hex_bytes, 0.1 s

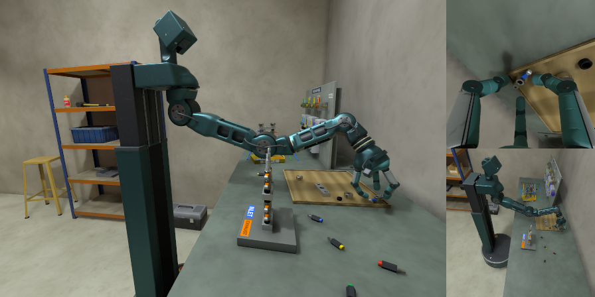R 488 294 644, 30 95 7, -36 5 93, 45, tips 0 -31 152, 27 16 153, -27 15 153. Base. Camera 342, -1 20 98, 100 3 0

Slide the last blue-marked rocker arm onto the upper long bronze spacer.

8127F982D800800800B0C800800800800800800800800800800800800
